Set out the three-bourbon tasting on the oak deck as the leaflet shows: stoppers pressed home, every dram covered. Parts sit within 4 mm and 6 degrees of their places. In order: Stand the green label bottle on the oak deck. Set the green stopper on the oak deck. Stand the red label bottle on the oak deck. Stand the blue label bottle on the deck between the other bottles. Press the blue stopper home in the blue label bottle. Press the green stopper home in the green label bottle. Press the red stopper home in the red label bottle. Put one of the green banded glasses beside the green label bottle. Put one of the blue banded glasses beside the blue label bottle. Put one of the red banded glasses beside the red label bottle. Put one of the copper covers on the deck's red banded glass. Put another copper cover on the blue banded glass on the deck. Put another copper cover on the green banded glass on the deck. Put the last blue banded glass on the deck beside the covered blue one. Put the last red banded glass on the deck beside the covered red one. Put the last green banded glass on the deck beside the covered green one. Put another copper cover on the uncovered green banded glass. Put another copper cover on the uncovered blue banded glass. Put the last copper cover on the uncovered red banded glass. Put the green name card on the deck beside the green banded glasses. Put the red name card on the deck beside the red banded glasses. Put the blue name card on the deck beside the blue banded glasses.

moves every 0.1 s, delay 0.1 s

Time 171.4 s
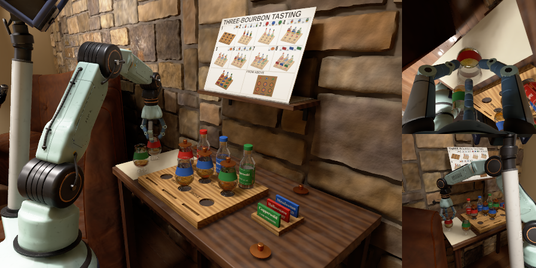C517 R446595544500600501587500450042t500472646i525514647m474515646e425509462

Rt500510497
R501499499m512492495
R501493497i487492495
R503486493
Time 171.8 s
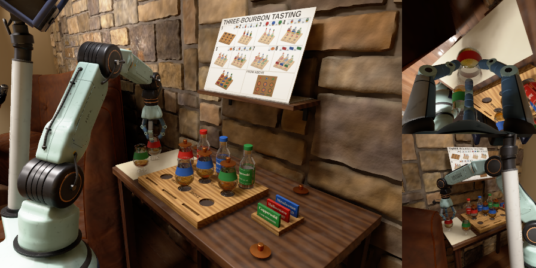C517 R446595543500600501587500450041t500473647i525514646m474515646e425509462

R509480480
R515477466
R519479456
R520486452
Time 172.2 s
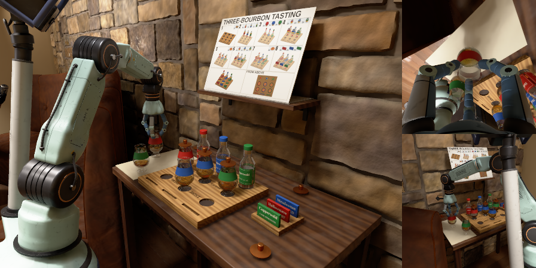C517 R451587533500600501587501450041t500472647i525514646m474515646e424502450

R520492450499500499500
R519495448
R517498449
R517501449
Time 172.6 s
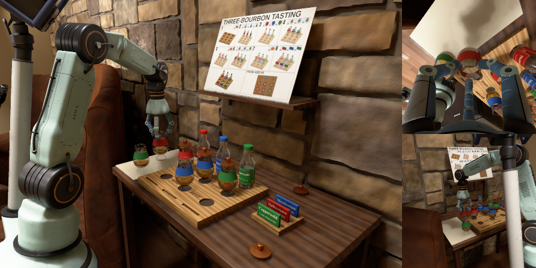C517 R459584510501600502587500450041t500472647i525514646m474515646e421496433

R516505451
R515507455
R511508467
R506508481
